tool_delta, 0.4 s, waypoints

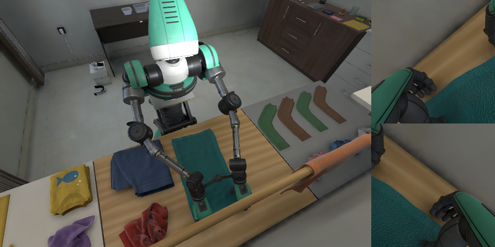R 94 913 163, -1 100 3, 36 4 -93, 50, tips 15 14 124, 21 79 126, 4 79 125, -13 80 122, -27 82 109. L 254 911 221, -2 100 3, -36 -3 93, 51, tips 15 -14 125, 21 -80 125, 4 -80 126, -13 -80 122, -27 -82 109. Base. Camera 1738, 1 80 61, 100 -1 0

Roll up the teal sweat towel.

R501501508500500500501t500500500m500500500l500500500 L500500508500500500500t500500500i500500501r500500499l500500500 B500500500
